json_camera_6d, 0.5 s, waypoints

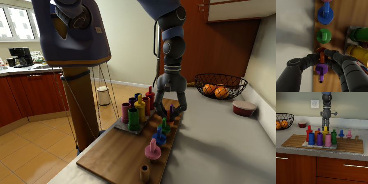R 130 93 535, 2 93 36, -90 -14 42, 9, tips 0 -16 177, 15 15 178, -15 16 178. Base. Camera 365, -2 -93 -37
{"arm": {"position": [0.130, 0.093, 0.535], "rotation": [-0.443, 0.332, -0.832, -0.896, -0.144, 0.420], "gripper": 0.009, "thumb": [0.000, -0.016, 0.177], "index": [0.015, 0.015, 0.178], "middle": [-0.015, 0.016, 0.178]}, "base": [0.000, 0.000, 0.000]}

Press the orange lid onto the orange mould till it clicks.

{"arm": {"position": [0.130, 0.091, 0.534], "rotation": [-0.443, 0.333, -0.832, -0.896, -0.143, 0.420], "gripper": 0.000, "thumb": [0.000, -0.012, 0.175], "index": [0.015, 0.012, 0.177], "middle": [-0.015, 0.013, 0.178]}, "base": [0.000, 0.000, 0.000]}
